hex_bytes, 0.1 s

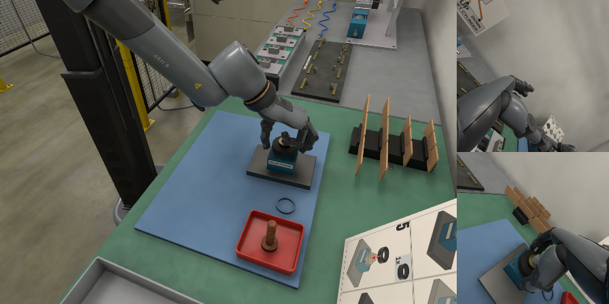R 114 430 475, 1 100 0, 100 -1 -6, 63, tips 17 7 124, 27 86 125, 6 86 125, -13 40 67. L 83 224 1069, -6 -16 -98, -100 0 6, 96, tips 17 13 122, 29 -106 124, 6 -107 125, -18 -107 121. Base. Camera 1379, -2 69 72, 100 3 0

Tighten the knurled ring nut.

7F97EE80480F7ED565588800800800800800800800800800800800800800800800800800800000800800800800800800800800800800800800800800800
